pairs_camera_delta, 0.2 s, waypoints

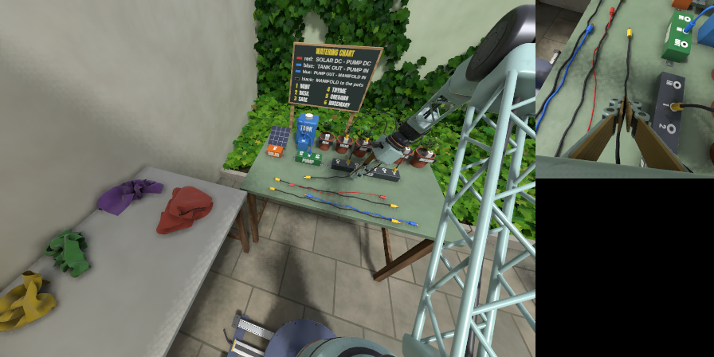R 494 -23 1013, -42 58 70, 16 -71 68, 5. Base. Camera 782, 0 -69 -73

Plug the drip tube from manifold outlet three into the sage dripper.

position x=-69 y=-14 z=+23 rotation rx=+0.2 ry=+0.8 rz=-0.6 grip=-5 | base forward=+0 left=+0 turn_left=+0.0
